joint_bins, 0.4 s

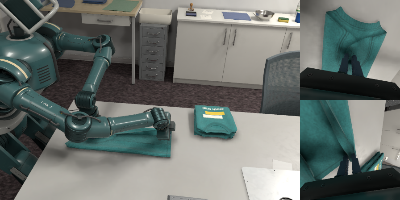R joints 70 20 -75 52 -80 55 -155, 645 -53 757, 22 60 -76, 0 78 62, 11. L joints 97 -17 -111 84 -80 83 -84, 324 -108 761, 2 25 -97, 2 97 25, 11. Torso joints 268. Base. Camera 609 -1132 1559, -4 86 -51, 100 7 3

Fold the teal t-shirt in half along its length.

130 126 127 129 127 128 132 58 129 146 132 149 119 110 133 86 128 128 128 128
